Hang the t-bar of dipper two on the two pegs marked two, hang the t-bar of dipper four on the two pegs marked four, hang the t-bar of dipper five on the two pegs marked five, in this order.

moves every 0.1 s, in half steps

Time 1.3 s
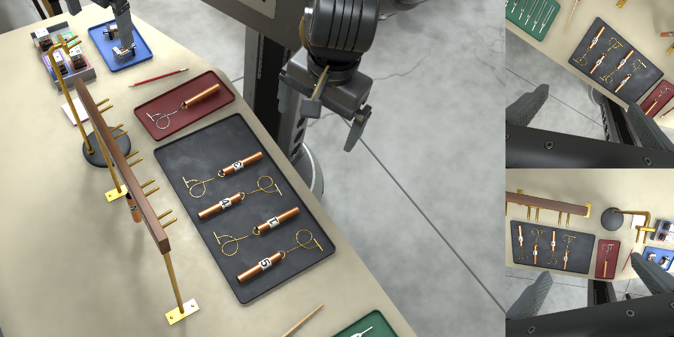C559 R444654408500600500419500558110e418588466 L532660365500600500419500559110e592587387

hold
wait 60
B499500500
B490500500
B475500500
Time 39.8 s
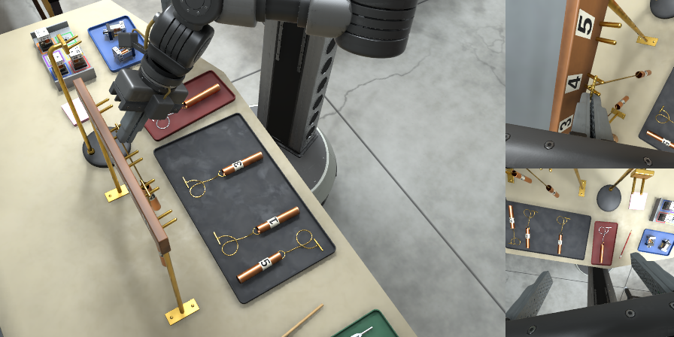C559 R458654429500600500419500559110e433588486 L453681371451582470570558542003e547618382

L500500500500500500510
hold
hold
hold
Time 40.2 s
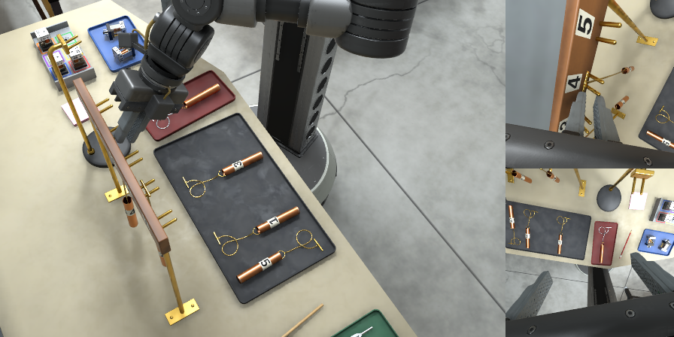C559 R458654429500600500419500559110e433588486 L453681371451582470570558542013e547618382

hold
hold
hold
hold
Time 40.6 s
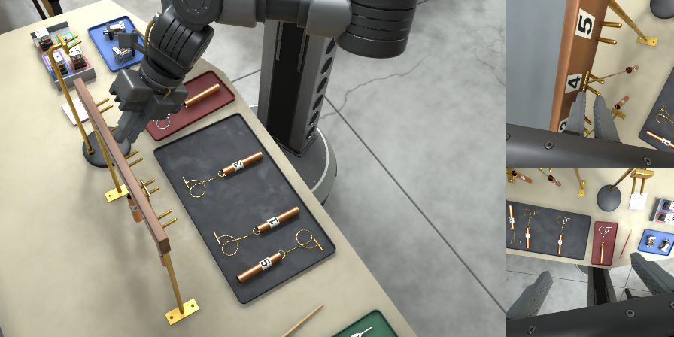C559 R458654429500600500419500559110e433588486 L453681371451582470570557542013e547618382

hold
hold
hold
hold
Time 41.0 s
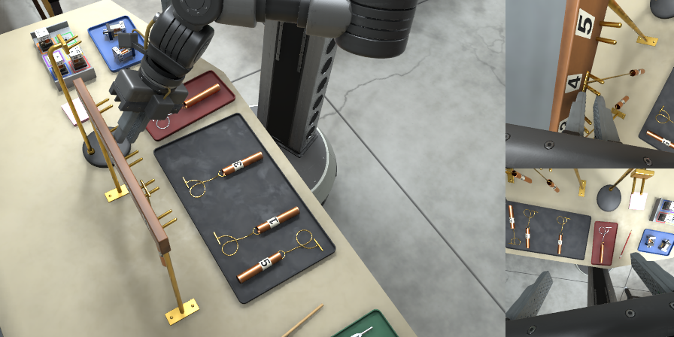C559 R458654429500600500419500559110e433588486 L453681371451582470570557542013e547618382

hold
hold
hold
hold
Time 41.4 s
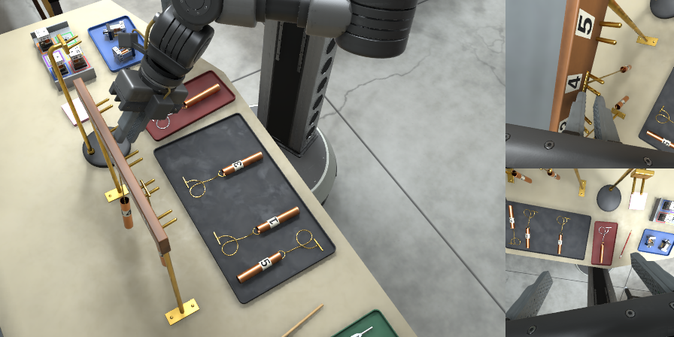C559 R458654429500600500419500559110e433588486 L453681371451582470570558542013e547618382

hold
hold
hold
hold
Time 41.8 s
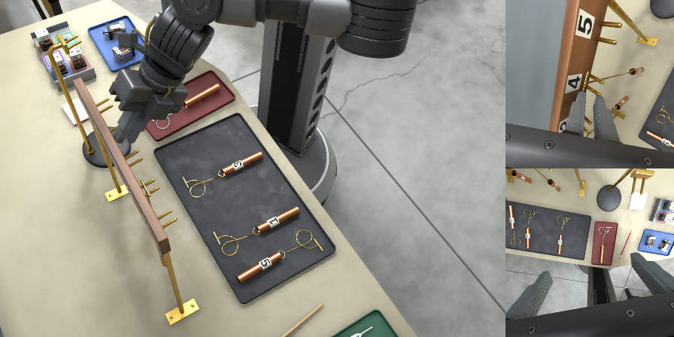C559 R458654429500600500419500559110e433588486 L453681371451582470570558542013e547618382

hold
L511486507
L525474516
L553478533502500495500
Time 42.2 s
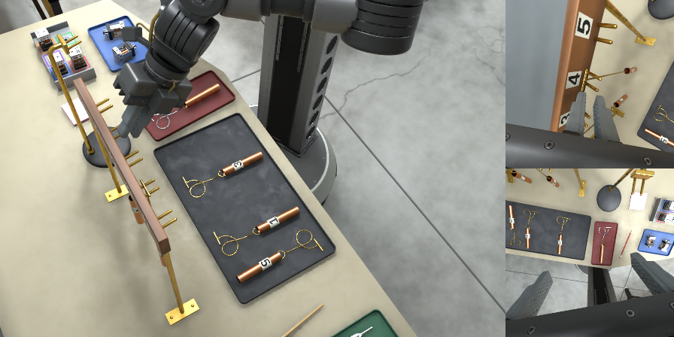C559 R458654429500600500419500559110e433588486 L456678372451582470570557543013e549616382

L581498545505500490500
L599522542508500486500
L608542526510500486500
L607560507511500485500
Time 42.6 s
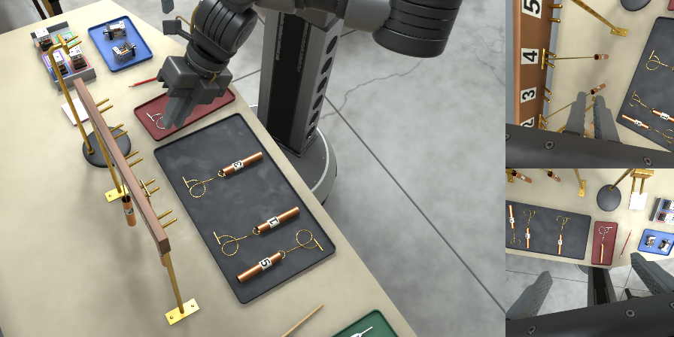C559 R458654429500600500419500559110e433588486 L475683379458587474574550545013e560615380

L603568491509500484500
L598574482509500484500
L597574481510500486500e572538482
L597574481510500486500
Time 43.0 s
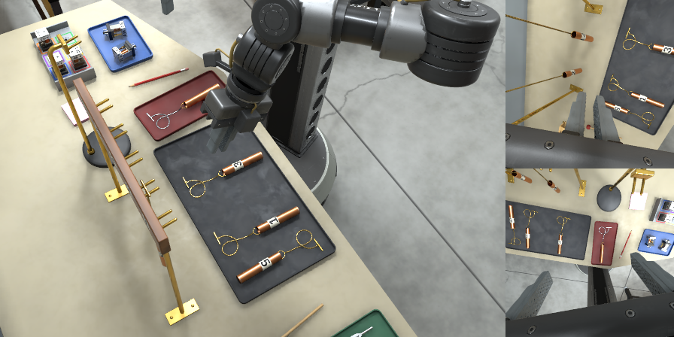C559 R458654429500600500419500559110e433588486 L492695376465591479578540547013e574623375

L597572481508500486500
L597574481508500486500
L597574479508500486500
L597572479510500486500
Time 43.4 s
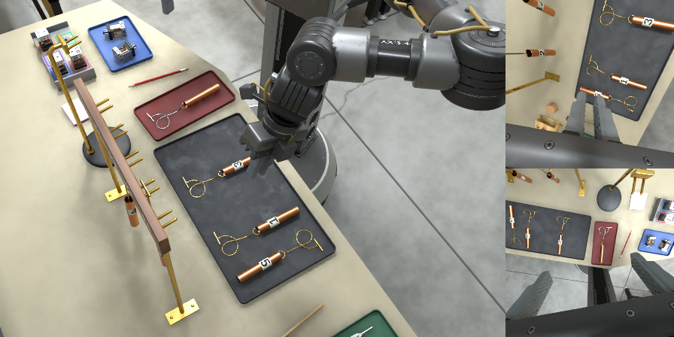C559 R458654429500600500419500559110e433588486 L513711372475596485582530549013e588632373

L597572479510500486500
L597572479508500486500e564538506
L597572479507500485500
L595572479508500486500
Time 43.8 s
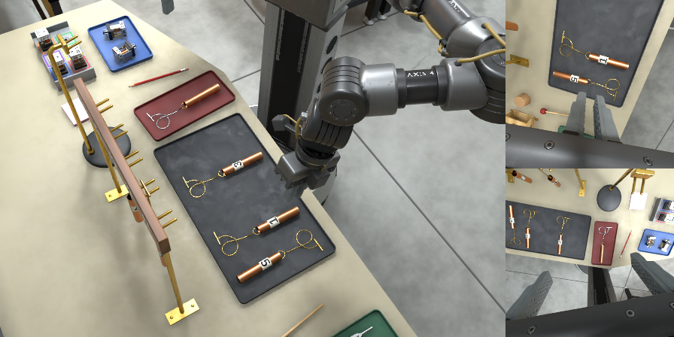C559 R458654429500600500419500559110e433587486 L530723368483598489584520551013e600640374

L591576481508500486500
L581586482508500486500
L569594485507500485500
L548602491507500485500
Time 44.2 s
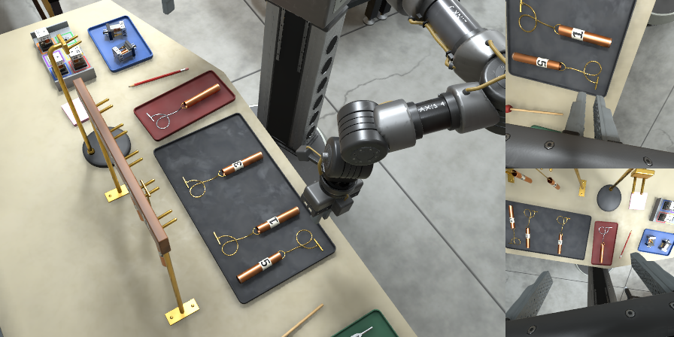C559 R459654429500600500419500559110e433587486 L547742364493600496585508551013e607649375

L528604494508500486500e472544487
L512586498507500489500e463536486
L504560499504500492500e468524489
L500530500
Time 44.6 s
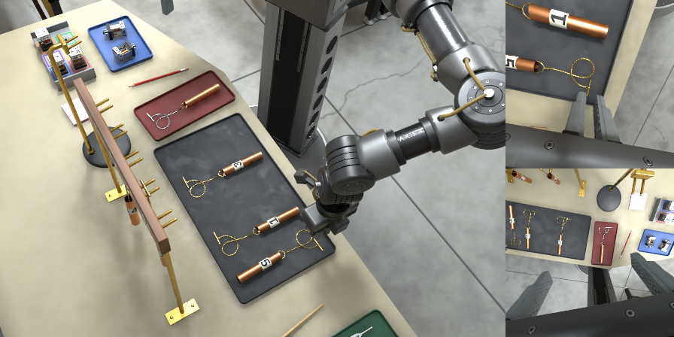C559 R458654429500600500419500559110e433587486 L550758363500600500586500551013e601656373

L501512502
hold
hold
hold
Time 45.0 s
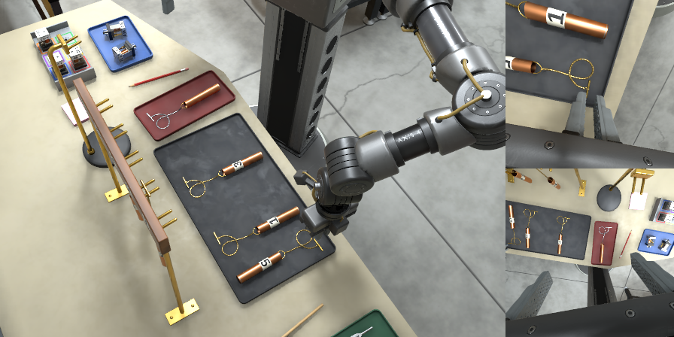C559 R458654429500600500419500559110e433587486 L550759364500600500586500551013e601657373

hold
hold
hold
hold
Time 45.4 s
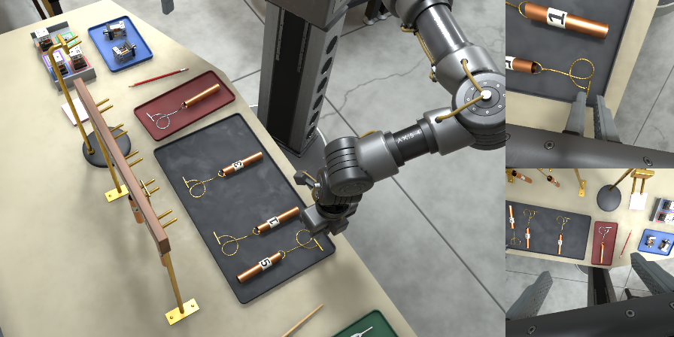C559 R458654429500600500419500559110e433587486 L550758364500600500586500551013e601657373

hold
hold
hold
hold
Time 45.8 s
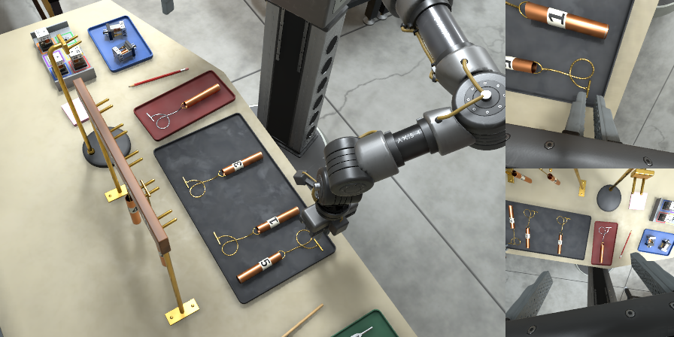C559 R458654429500600500419500559110e433587486 L550758364500600500586500551013e601657373

hold
hold
hold
hold
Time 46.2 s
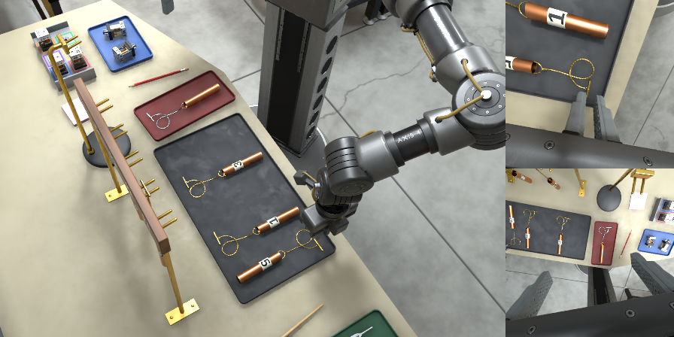C559 R458654429500600500419500559110e433587486 L550758364500600500586500551013e601657373

hold
hold
hold
hold
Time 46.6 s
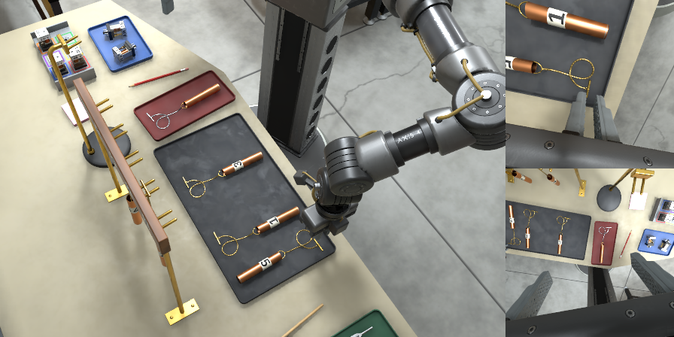C559 R458654429500600500419500559110e433587486 L550758364500600500586500551013e601657373

hold
hold
hold
hold
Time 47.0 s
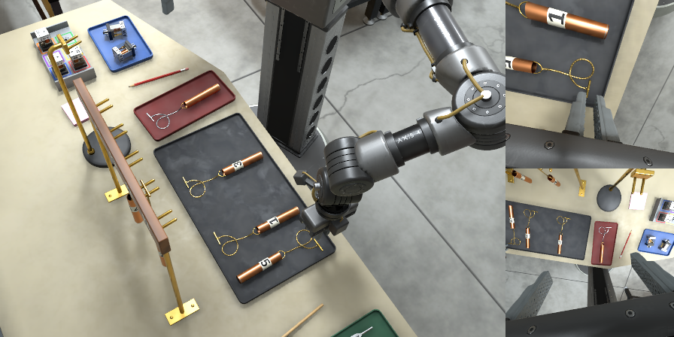C559 R458654429500600500419500559110e433587486 L550758364500600500586500551013e601657373

hold
hold
hold
hold
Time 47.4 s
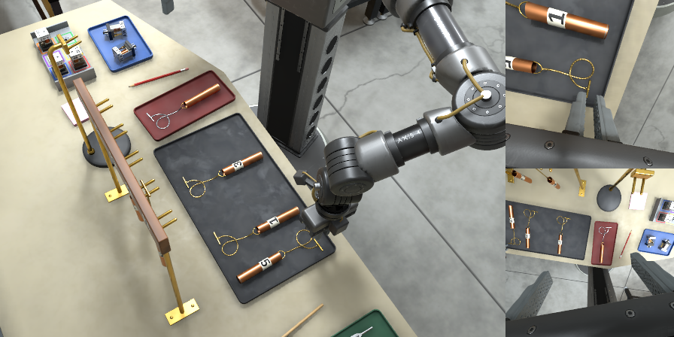C559 R458654429500600500419500559110e433587486 L550758364500600500586500551013e601657373

hold
hold
hold
hold
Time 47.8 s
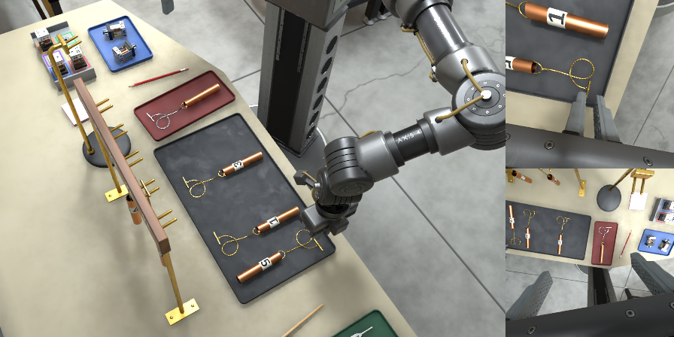C559 R458654429500600500419500559110e433587486 L550758364500600500586500551013e601657373

hold
hold
hold
hold
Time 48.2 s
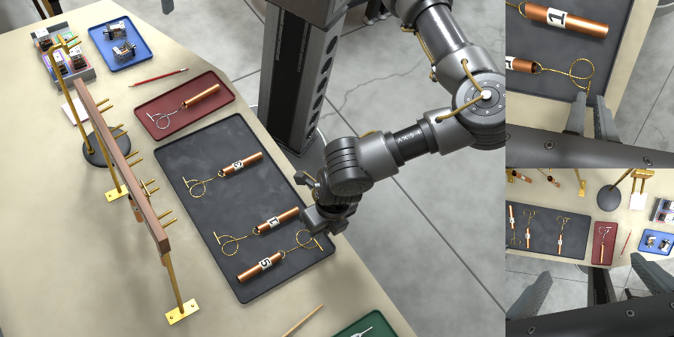C559 R458654429500600500419500559110e433587486 L550758364500600500586500551013e601657373

hold
hold
L499502498
L505510490
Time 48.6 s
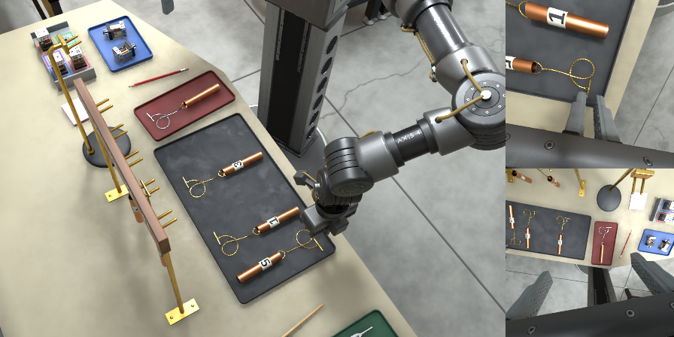C559 R458654429500600500419500559110e433587486 L550759364500600500586500551013e601657373

L510520481500498500500
L515530477
L513536478500498500500
L509538484500498500500
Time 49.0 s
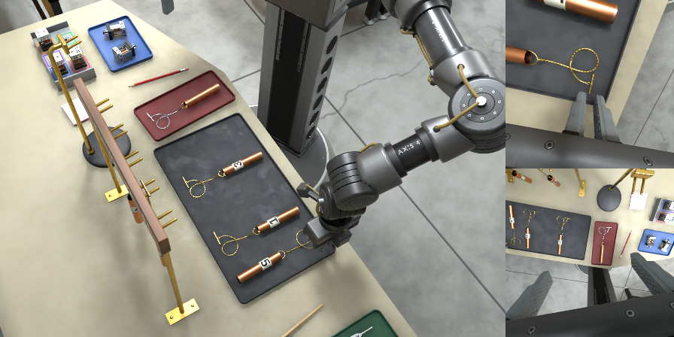C559 R458654429500600500419500559110e433587486 L552765359500600500585500552013e600660373

L507536489500496500500
L503532497
L502526499
L500516500
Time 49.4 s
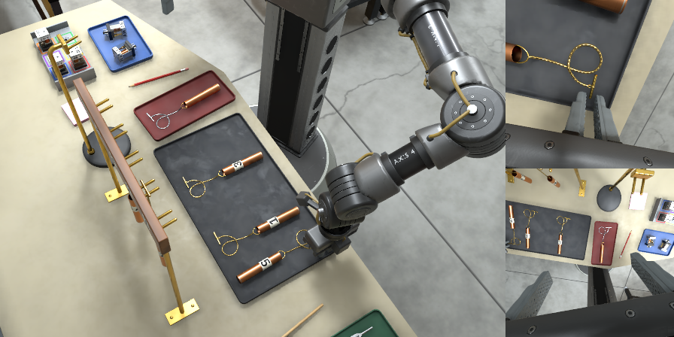C559 R458654429500600500419500559110e433587486 L553770358500600500584500554013e599664372

L500510500
hold
hold
hold
L500500500500498500487
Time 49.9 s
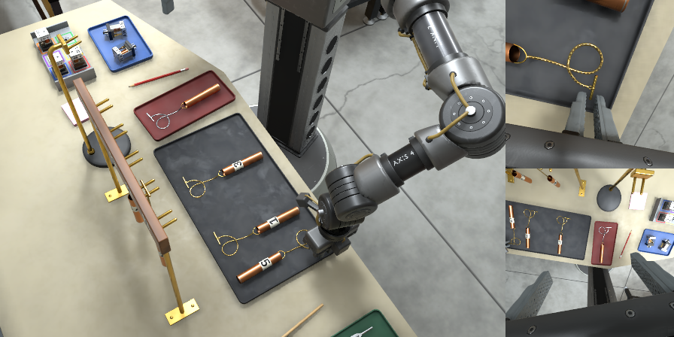C559 R458654429500600500419500559110e433587486 L553772358500600500584500554013e599664372

hold
hold
hold
hold
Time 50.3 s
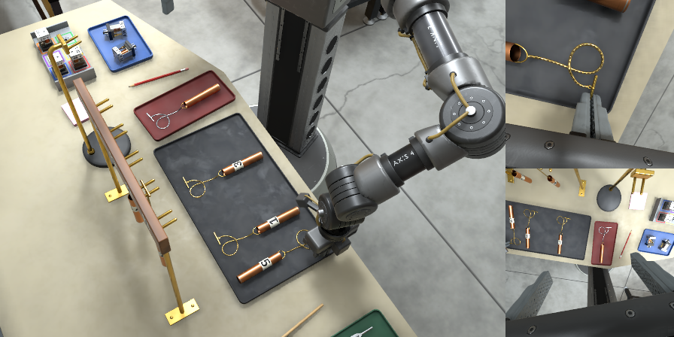C559 R458654429500600500419500559110e433587486 L553772358500600500584500555003e599664372

hold
hold
L500490500
L498480501
L494464500
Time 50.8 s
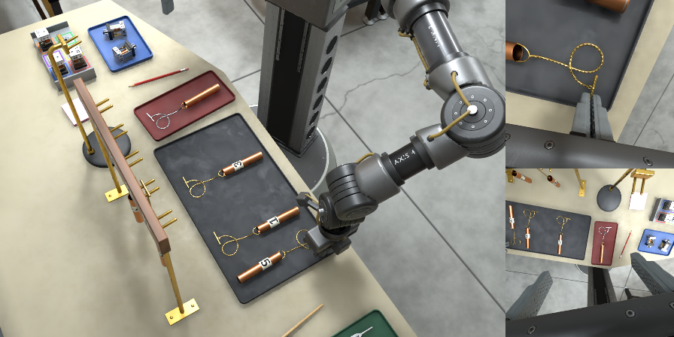C559 R458654429500600500419500559110e433587486 L553770358500600500584500554003e599663372

L489452498
L483442496499502503500
Re500500500 L476438494e502462499
L472426493496500508500e508460504
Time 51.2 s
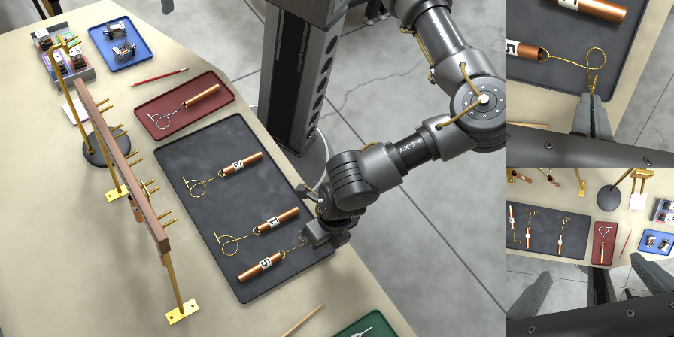C559 R458654429500600500419500559110e433587486 L550760357499600499584502554003e601658373

L467412491493500511500e515452505
L464400490492500514500
L457392488490502514500
L451390484490502514500
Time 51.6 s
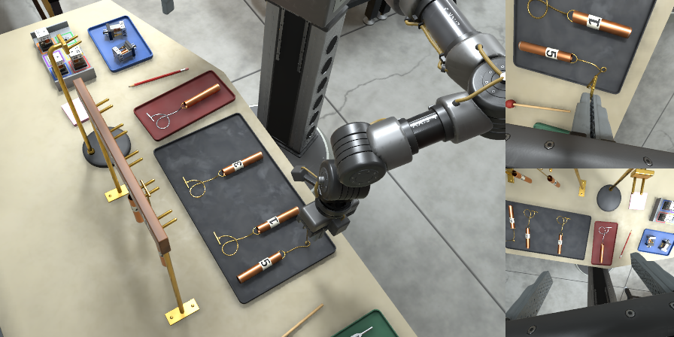C559 R458654429500600500419500559110e433587486 L543741355490599494584511553003e604649374

L445392480490502514500
L441394475491500516500
L439394474491502516500e487450505
L440394471490502514500
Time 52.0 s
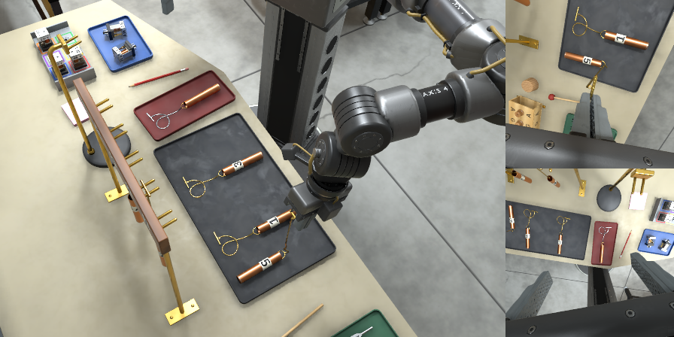C559 R458654429500600500419500559110e433587486 L532720351480597488582523551003e603640375

L441396469490502514500
L441396469491500516500
L439398469491500516500
L435404480489502517500
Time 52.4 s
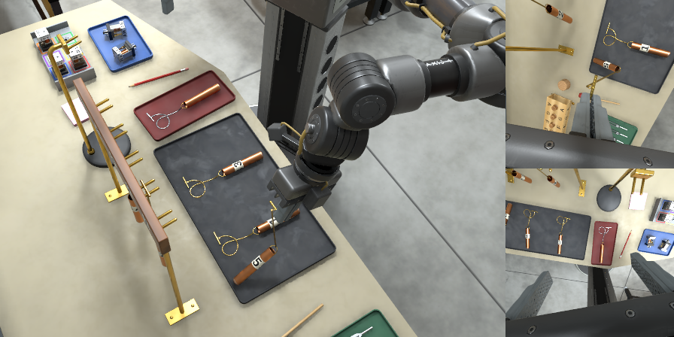C559 R458654429500600500419500559110e433588486 L520700345470594482580535549003e599632375

L429416492489502517500
L424430507490502514500
L423440516492500514500e460468502
L424448524493500511500e456466503
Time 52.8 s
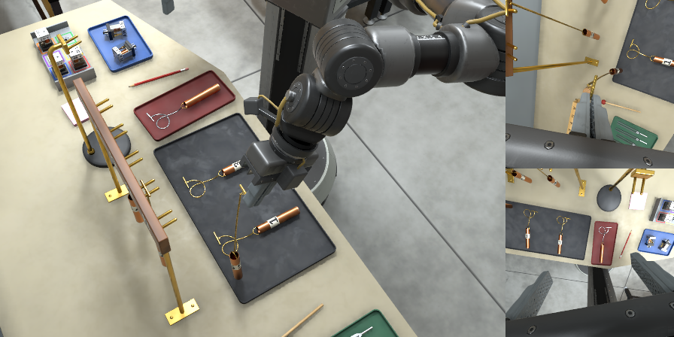C559 R458654429500600500419500559110e433588486 L506685345461589477576545546003e592626376

L422452531495500508500
L418464548496500506500
L411478565496500506500
L409492577498500505500
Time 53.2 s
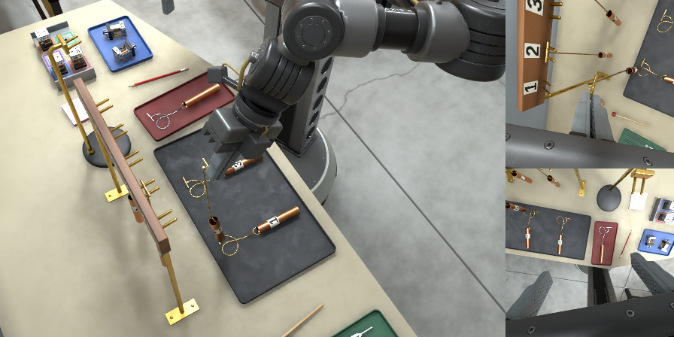C559 R458654429500600500419500559110e433588486 L490678354457586474574551545003e581620376

L407498582498500505500e417480507
L409502581498500505500e412480511
L411500580498500505500e410480517
L415500577498502505500e413486520
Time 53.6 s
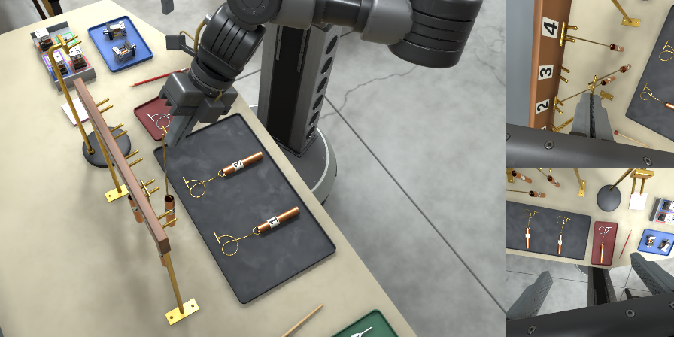C559 R458654429500600500419500559110e433587486 L474678368455585472572553544003e564617378

L422500570498502505500
L434500559
L445500548497500503500
L453500541
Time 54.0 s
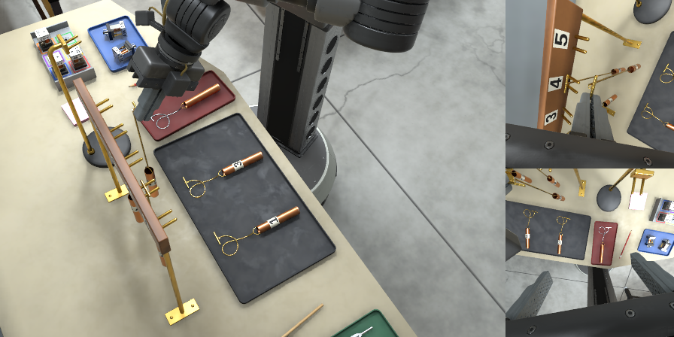C559 R458654429500600500419500559110e433588486 L459678381452583471571556543003e549615383

L459500539499500503500
L466498530499500503500
L476500522
L487500511
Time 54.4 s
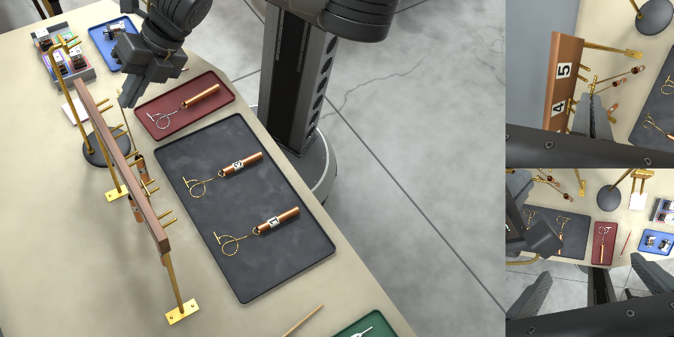C559 R458654429500600500419500559110e433588486 L452678388451582470570557542003e541614386

hold
hold
hold
hold
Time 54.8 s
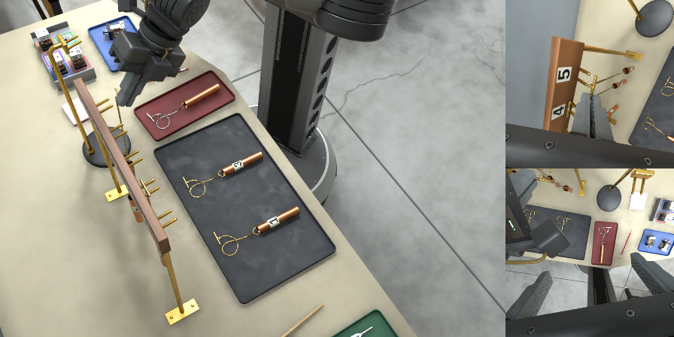C559 R458654429500600500419500559110e433588486 L451678388451582470570557542003e541614386

hold
hold
hold
hold
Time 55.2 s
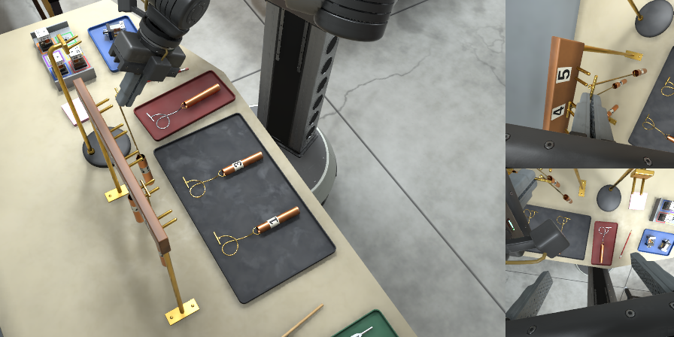C559 R458654429500600500419500559110e433588486 L451678388451582470570557542003e541614386

hold
hold
hold
hold
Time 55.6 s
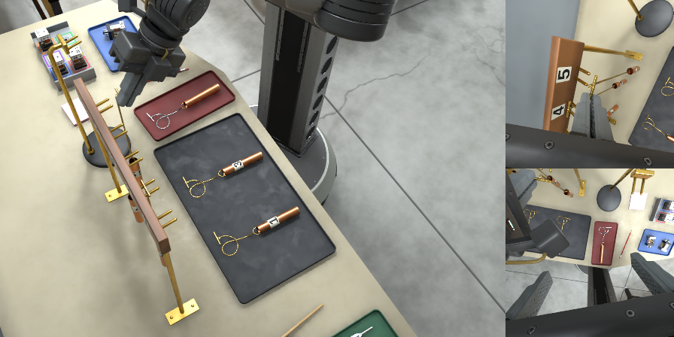C559 R458654429500600500419500559110e433588486 L451678388451582470570557542003e541614386

hold
hold
hold
hold
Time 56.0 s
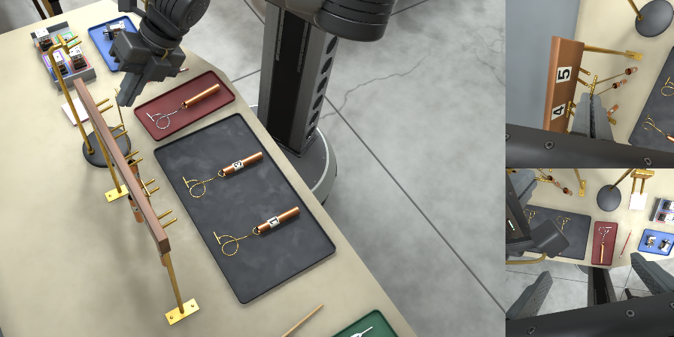C559 R458654429500600500419500559110e433588486 L451678388451582470570557542003e541614386

hold
hold
hold
hold
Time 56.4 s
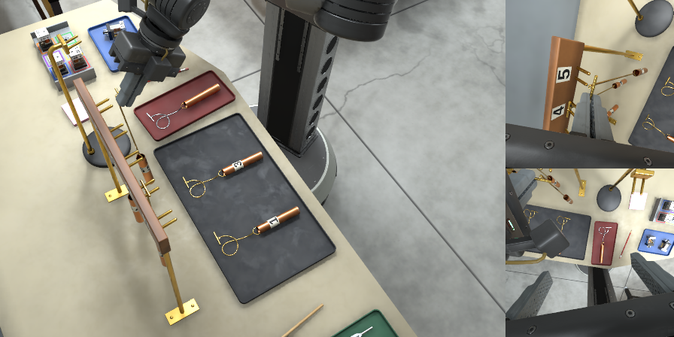C559 R458654429500600500419500559110e433588486 L451678388451582470570557542003e541614386

hold
hold
hold
hold
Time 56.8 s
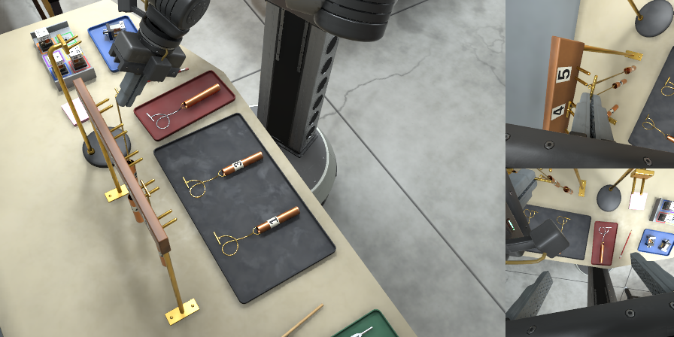C559 R458654429500600500419500559110e433588486 L451678388451582470570557542003e541614386

hold
hold
hold
hold
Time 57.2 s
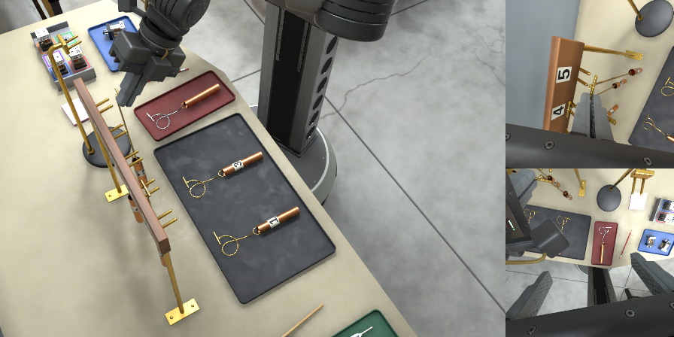C559 R458654429500600500419500559110e433588486 L451678388451582470570557542003e541614386

hold
L494500496
L486502492
L481504490
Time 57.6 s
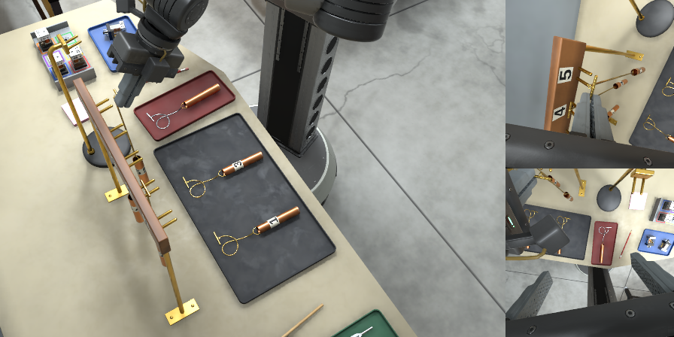C559 R458654429500600500419500559110e433588486 L450678387451582470570557542003e540615386

L481506490
L481508490
L484508491
L486508492
